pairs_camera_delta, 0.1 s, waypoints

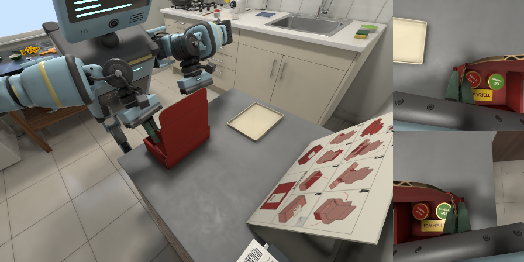R -121 21 543, 39 81 44, -60 58 -54, 2. L 25 -81 637, 29 88 39, -81 44 -39, 2. Base. Camera 532, -5 -71 -70

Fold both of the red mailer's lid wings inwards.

R: position x=-4 y=+4 z=-6 rotation rx=-1.1 ry=-14.4 rz=-14.7 grip=-2 | L: position x=+8 y=-2 z=+2 rotation rx=+0.9 ry=+14.5 rz=+14.7 grip=-2 | base forward=+0 left=+0 turn_left=+0.0
